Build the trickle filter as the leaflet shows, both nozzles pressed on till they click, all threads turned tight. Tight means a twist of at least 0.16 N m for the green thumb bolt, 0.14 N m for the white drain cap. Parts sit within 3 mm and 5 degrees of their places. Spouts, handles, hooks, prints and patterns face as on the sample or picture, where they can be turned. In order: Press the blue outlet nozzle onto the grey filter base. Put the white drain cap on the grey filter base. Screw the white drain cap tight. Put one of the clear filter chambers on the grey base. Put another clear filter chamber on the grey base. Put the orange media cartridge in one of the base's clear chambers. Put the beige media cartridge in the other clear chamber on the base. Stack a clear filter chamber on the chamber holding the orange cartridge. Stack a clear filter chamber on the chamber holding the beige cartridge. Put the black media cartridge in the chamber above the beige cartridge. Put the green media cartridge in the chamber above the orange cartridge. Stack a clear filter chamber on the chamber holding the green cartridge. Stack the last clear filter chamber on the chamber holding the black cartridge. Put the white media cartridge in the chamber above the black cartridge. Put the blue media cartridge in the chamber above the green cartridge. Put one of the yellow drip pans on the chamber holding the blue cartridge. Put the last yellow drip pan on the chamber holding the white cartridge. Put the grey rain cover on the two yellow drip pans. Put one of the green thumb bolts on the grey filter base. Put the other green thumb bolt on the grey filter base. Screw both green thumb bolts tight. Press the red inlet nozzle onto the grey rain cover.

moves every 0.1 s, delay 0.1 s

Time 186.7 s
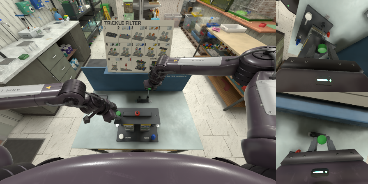C554 R519639360491593536597500526030e585545300 L469635305533593519450500587042e379548270 E500552

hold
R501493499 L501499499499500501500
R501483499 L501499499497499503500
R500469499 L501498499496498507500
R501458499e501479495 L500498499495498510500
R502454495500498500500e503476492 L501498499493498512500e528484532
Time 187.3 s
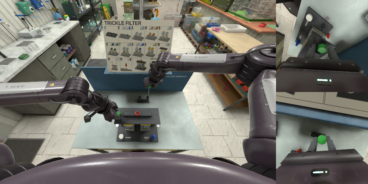C554 R519630360491593536597500526032e586539298 L469635305526595515449500586042e384545278 E500552

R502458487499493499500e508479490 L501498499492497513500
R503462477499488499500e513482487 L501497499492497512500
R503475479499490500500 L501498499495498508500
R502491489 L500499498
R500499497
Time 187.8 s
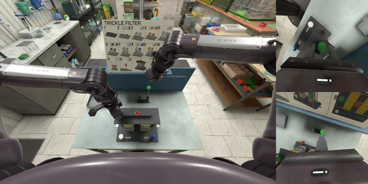C554 R520611353486593534592500539000e592531293 L469634305507600504445501583042e396539289 E500552

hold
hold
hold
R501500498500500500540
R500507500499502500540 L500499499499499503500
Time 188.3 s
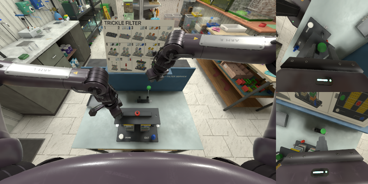C554 R520611353486593533592500539000e592531293 L469634305507600504445501583042e396539288 E500552

R499516503497504499540 L499498500497498505500
R499524505495506498540 L499499500497499504500
R499529506495507498540 L499500501498499503500
R499526505496507499532
R499520503497506499500
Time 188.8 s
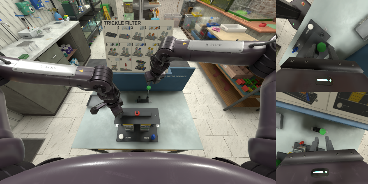C554 R519623355492596527596500529038e585537298 L468634305500600500443501582042e401538291 E500552

R500512501498503499500
R500507500
hold
hold
R500500499500501500500
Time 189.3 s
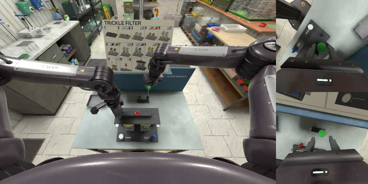C554 R519628357494597525597500526048e583539300 L468634305500600500443500582042e401538292 E500552

Re496498501
R500499498500500500500
hold
hold
hold
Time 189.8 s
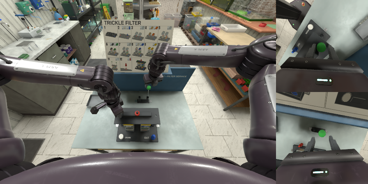C554 R519628356494597525597500525048e582538300 L468633305501600500443500582042e401538291 E500552

R502496497503500501500
R503493495506500502500
R502496497507500502500
R501501499507499502500
R500504500505499501500
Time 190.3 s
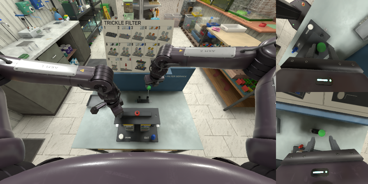C554 R520627356491594534597500526048e587538298 L468633305501600500443500582042e401538292 E500552

R500504501502500501500 L500499499
R499503501
R500501500
hold
hold
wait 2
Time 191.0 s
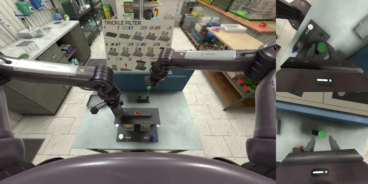C554 R520629356490593536597501526048e588539298 L468633305501600500443500582042e401538291 E500552

R499508502501500500500
R498517506
R498520507
R499518507500501499500
R499513504e491506505
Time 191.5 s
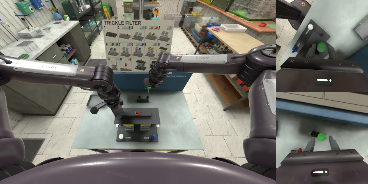C554 R519637360491593536597500525048e585544300 L468633305500600500443500582042e401538291 E500552

R499508502e494503503
R499503500e496502502
hold
hold
R501499499501500500460
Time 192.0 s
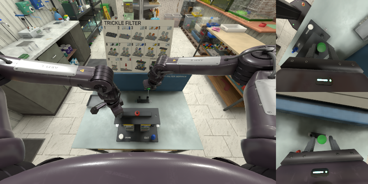C554 R518639361491593536597500525048e584545301 L468633305501600500443500582042e401538292 E500552

R501499499501500500460
R500499499500500500460
hold
R500499498500500500460
hold
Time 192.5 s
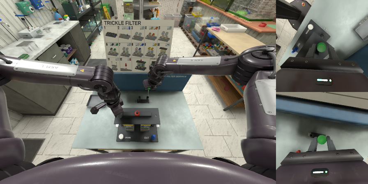C554 R518639361491593537597499525030e584545301 L468634305501600500443500582042e401538291 E500552

R501497499
R501488499
R500476499
R500463498
R500454496500499500500e502477494
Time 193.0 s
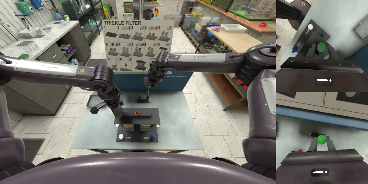C554 R519630360491593537597500525030e585541299 L468634305501600500443501582042e401538291 E500552

R501455490499495500500e506476491
R502460482499490499500
R503464471499487499500
R505465461498485499500
R505465457498483500500
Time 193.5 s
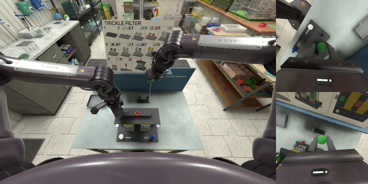C554 R520608348485593533590499543030e594530291 L468634305501600500443501582042e401538291 E500552

R505465456499483500500e523487476
R506466456499483500500e521488475
R505467455499483500500e521492475
R505470453500483500500e521495474
R505473452500483500500e520498474
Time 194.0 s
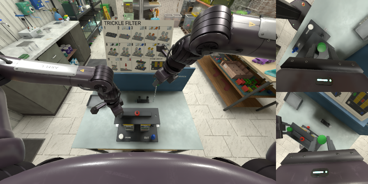C554 R523589325476593526572499570030e608524276 L468634305501600500443501582042e400538292 E500552

R505477454500484501500e519501474
R505482458500486501500
R504491467500488501500
R502500478500490501500
R500506489
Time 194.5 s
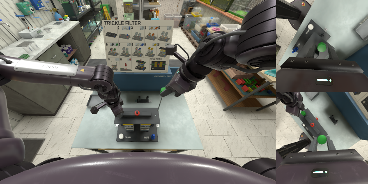C554 R526582306468593520552499585030e616527265 L468633306500600500443500582042e400538292 E500552

R499508496500498500500
R498505499
hold
hold
hold
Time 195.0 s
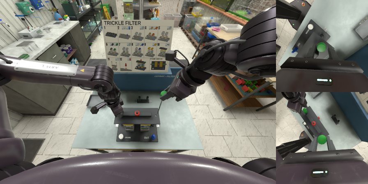C554 R526585305468593519551499586030e617528265 L468633306500600500443501582042e401538292 E500552

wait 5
R499500498
hold
hold
R499499499
hold
R499500499
R499505499
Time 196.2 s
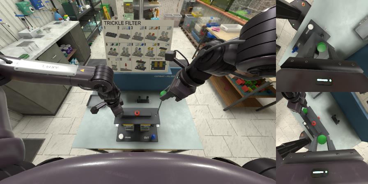C554 R525585305468593520551499586030e617528265 L468633306500600500443500582042e400538292 E500552

R499510499
R499512500
R499512500
R499511500
R499509499
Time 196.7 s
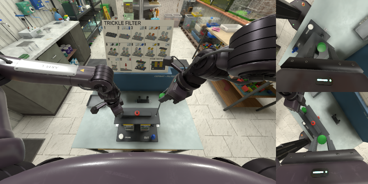C554 R525591305468593519551500586030e617530267 L468633306500600500443500582042e400538292 E500552

R499507499
R499505499
R500503498
hold
hold
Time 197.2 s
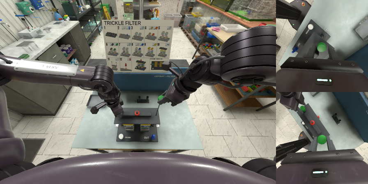C554 R525594305468593519551499586030e617531267 L468633306500600500443500582042e400538292 E500552

R499499499
R499500499
R500509499
R500519498e500505503
R500529498e501507504
R501535498
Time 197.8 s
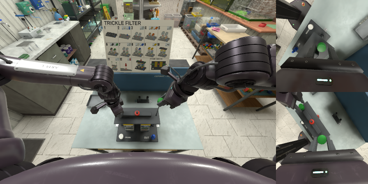C554 R525602305468593519551499586030e617533268 L468633306500600500443500582042e400538292 E500552

R501538498
R501539498
R501539498
R501536498
R500529498
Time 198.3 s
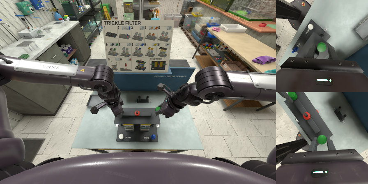C554 R526624305468593519551500586030e617543272 L468633306500600500443500582042e400538292 E500552

R500522498e497507506
R500517499e496504506
R500514499
R500510498
R500507499
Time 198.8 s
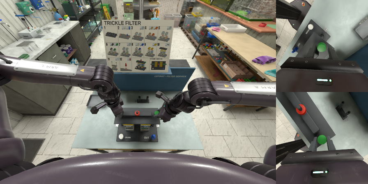C554 R526634305468593520551499586030e617547274 L468633306500600500443500582042e400538292 E500552

hold
hold
hold
R499499499500500500512
hold
hold
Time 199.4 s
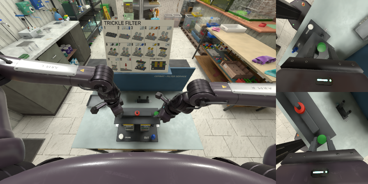C554 R526635305468593519551500586030e616547275 L468633306500600500443500582042e400538292 E500552

hold
hold
hold
R500499499500500499500
R500498499499499496500
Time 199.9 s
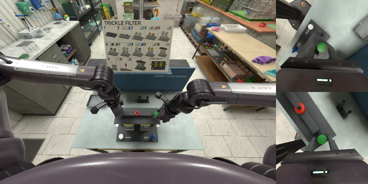C554 R526635305469593519551500586042e616547275 L468633306500600500443500582042e400538292 E500552

R499496499497498493500
R499494499494497490500
R499493499493497488500
R499493499493497487500
R500493498493497488500
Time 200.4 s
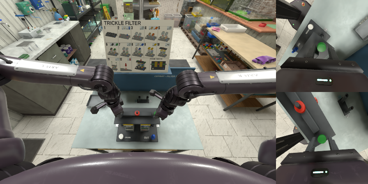C554 R526632305486599508546499589042e604540287 L468633306500600500443500582042e401538292 E500552

R500493498494497489500
R500495498496498491500e476487514
R500496499497499495500e481488508
R501498499498487497500e489483502
R500499499500466499500
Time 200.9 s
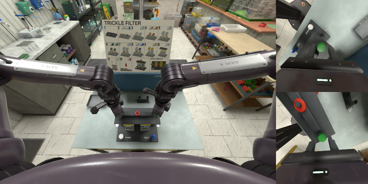C554 R526630305500600500536500593042e593532293 L468634305500600500443500582042e401538292 E500552

R500499499500452500500e495490499
R500499498500448500500
R500499499500447500500
R500500499500447500500
R500500499500447500500
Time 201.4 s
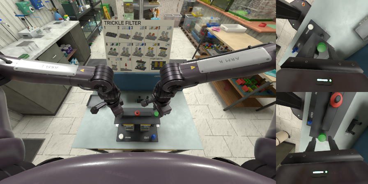C554 R526629305500600500444500583042e591528292 L468633305500600500443500582042e401538292 E500552

R500500499500447500500
R500499499500447501500
R500499499500447501500e497491498
R501499498501447500500
R500499498501448500500
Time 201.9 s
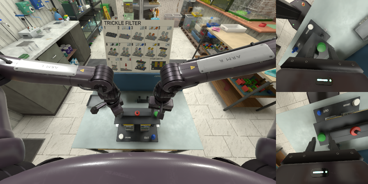C554 R526630305500600500400500496042e589524291 L468634305500600500443500582042e401538292 E500552

R500500499500448500500e494493499
R500500499500447500500
R500499499500447500500e494490498
R500499499500447500500
R500499499500447500500
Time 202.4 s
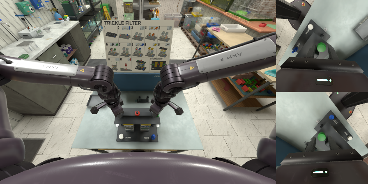C554 R526630305500600500451500413042e586519290 L468634305500600500443500582042e401538292 E500552

R500500498500447500500
R501500499500447500500
R501499499500447500500e502504501
R500503499500455500500
R500511499500469500500
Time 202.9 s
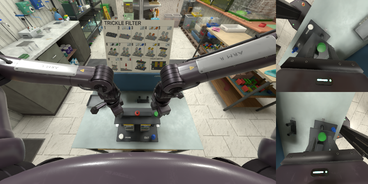C554 R526630305500600500544500410042e585518290 L468633305501600500443500582042e401538292 E500552

R500512499500483500500
R500506499
R500501499500499500500
hold
hold
hold
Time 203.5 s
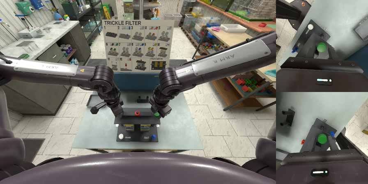C554 R526633305500600500557500418042e584519291 L468633305501600500443500582042e401538292 E500552

hold
R501499499
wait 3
R500500498 Le504496502
R500500498500500501460 L502499498500501501460e505492502
R501500499500500501460 L502499498501501501460
R501500499500500500460 L501500499500500501460
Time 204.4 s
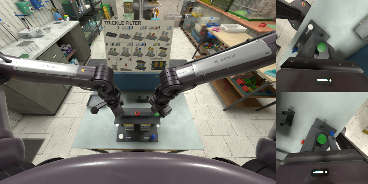C554 R526633305499600500557500418042e585519291 L469633305500600500444500583042e402536292 E500552

R500500499500500500463 L500500499
hold
L499499499501500500469
R500499498500504500500 L499499499500503500500
R500499498500522500500 L499499499500522500500
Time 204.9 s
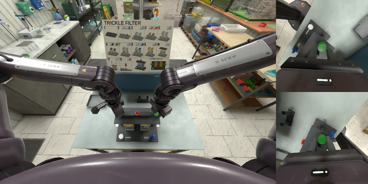C554 R526634305499600500556500417030e585519291 L469633305500600500444500583030e402536292 E500552

R500499498500541500500 L499499499500542500500
R500499499500550500500 L499499499500551500500e504493500
R500499499500552500500 L499499499500552500500
R500499499500552500500 L499499499500552500500e504490499
R500499499500552500500e503508502 L499499499500552500500
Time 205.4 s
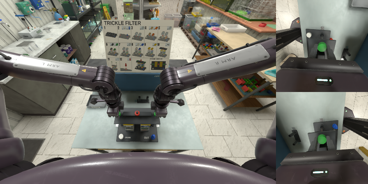C554 R526634305499600500478500402030e588525292 L469634305500600500521500598030e403533292 E500552

R500499499500552500500 L499499499500553500500
R500499499499552500500 L499499500500553500500
R500499499499552500500 L499499500500553500500e505491499
R500499499500552500500 L499499500500553500500
R500499499500552500500e504506501 L499499500500552501500
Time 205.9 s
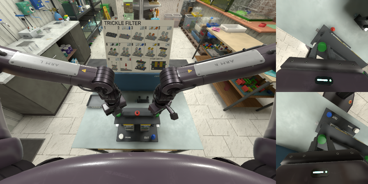C554 R526634305500600500406500465030e591530294 L469634305500600500594500535030e405528291 E500552

R500499499500552501500 L500499500500552501500
R500499499500552501500 L500499500500553500500e508490499
R500499499500551501500 L500499500500553500500
R500499499500552501500e502508501 L500499500500552500500
R500499499500552501500 L500499500500552500500
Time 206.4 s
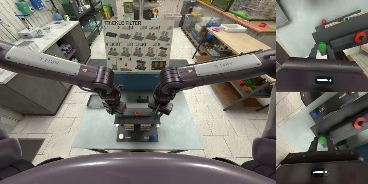C554 R526634305500600500419500559030e592534294 L468634305500600500581500441029e408523291 E500552

R500499499500552501500 L501499500500552500500
R500499499500552500500e503507500 L501499500500553500500e502500501
R500499499500552500500 L501499500500553500500
R500499499500552500500e499497500 L501499499500552500500
R500499499500552500500e498494500 L501499499500552500500e499503501
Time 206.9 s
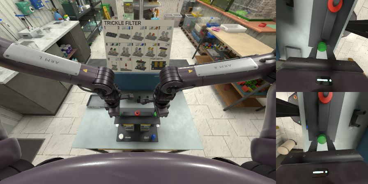C554 R526634305500600500506500600030e594537294 L469634305499600500494500400029e410520290 E500552

R500499499500548500510 L501499499499548500510
R500499499500530500500 L501499499499530500500
hold
hold
L501499499500500500500
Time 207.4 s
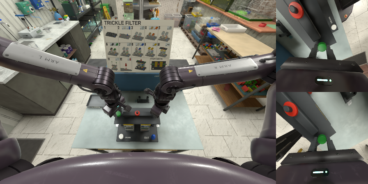C554 R526634305500600500558500581040e594538294 L469634305499600500442500419031e410521290 E500552

R501500498
R501499498500499500500 L500498498500498500500
R500491499500492500500 L499491498500491500500
R500484499500482500500e500487496 L499485499500483500500
R500488498500467500500e499488497 L500488498500468500500
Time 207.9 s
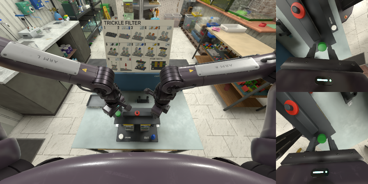C554 R526631305500600500550500586040e594535293 L468631305499600500450500414040e408520288 E500552

R499495498500454500500e498492499 L500496498500454500500
R500499499500449500500e497493499 L500500499500448500500
R500500500501448500500 L500500500500447500500
R500500499501447500500 L500499500501447500500
R500499498500446500500e496491500 L500499499501447500500e497508502
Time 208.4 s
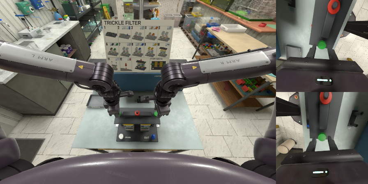C554 R526629305499600500464499593040e593531292 L469629305500600500536500407040e405525289 E500552

R500499498500447500500 L500499498500447500500
R500499499501447500500 L500500498500447500500
R500500499500447500500e495492499 L500500499501447500500e499507502
R500499499500447500500 L500499499501447500500
R500499499501447500500 L500499499500447500500
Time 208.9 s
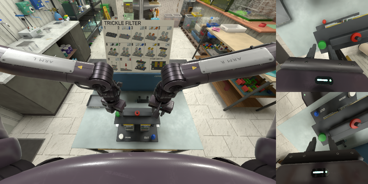C554 R526629305500600500402500519040e591526291 L469629305500600501598500481040e403529290 E500552

R500500499501447500500e494491499 L500500498500447500500
R500500499500447500500 L500500498500447500500
R500499499500447500500 L500499499500447500500e500506502
R500499498500447500500 L500499499500447501500
R500499498501447500500 L501499499500447501500e503499502
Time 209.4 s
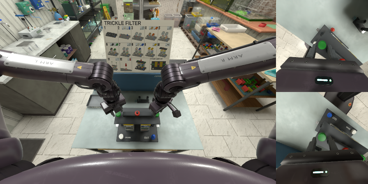C554 R526629305500600500432500426040e588521290 L469629305500600500568500573040e402533291 E500552

R500500499500447500500e493490498 L501500499501447500500e503495500
R501499499500447500500 L500500499501447500500
R500499499500447500500e498497499 L500499498500447500500e498505501
R500501499500449500500e500503502 L500501499500449500500e501500501
R500508499500462500500 L500508499500461500500e504498502
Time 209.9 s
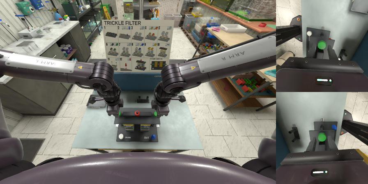C554 R526629305500600500527500404040e587518290 L469629305500600500474500597040e402533291 E500552

R500515499501476500500 L500514499500476500500e504503504
R500511499500488500500 L500511499500489500500
R500503499
hold
R500499498501500500460 L500499498501500500460
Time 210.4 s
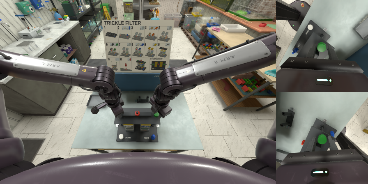C554 R526634305500600500556500417040e585520291 L469634305500600500445500583039e403534292 E500552

hold
L501499499500500500500
hold
hold
hold
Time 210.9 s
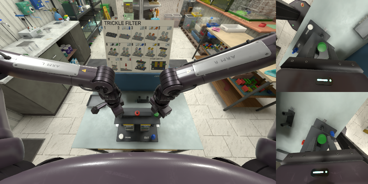C554 R526634305500600500556500417030e585520292 L469634305500600500445500583039e403534292 E500552

hold
hold
R500500499500504500500 L499499499500504500500
R500500499500522500500 L499499499500522500500
R500500499500542500500 L499499499500541500500e504492499
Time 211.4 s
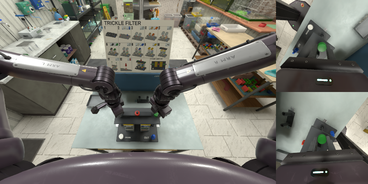C554 R526634305500600500550500413030e585521292 L469634305500600500451500587030e403534292 E500552

R500500499500550500500 L499499499500550500500
R500500499500552501500 L499499499500552500500
R500500499500552501500 L499499499500552500500
R500500499499551500500e504508502 L499499499500552500500e506490500
R500500499499551500500 L499499499500553501500
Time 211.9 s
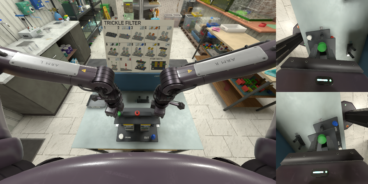C554 R526634305499600501458500409030e589526293 L469634305500600500541500591030e405529291 E500552

R500500499500552500500 L499499500500553501500
R500500499500552500500 L499499500500552500500e506490498
R500500499499552501500e503509501 L500499500500551501500
R500500499500552501500 L500499500500552501500
R500500499500551501500 L500499500500552500500
